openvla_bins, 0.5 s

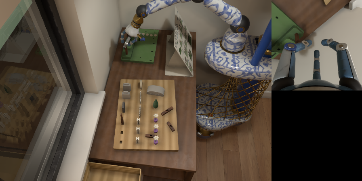R -65 -301 1592, -41 62 67, -87 -4 -49, 31, tips 0 -24 146, 21 12 146, -20 12 146. Base. Camera 1299, -4 -61 -79

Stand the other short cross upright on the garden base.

128 187 95 100 159 187 56 128 128 128 128 128 128 128 128 128 128 128 128
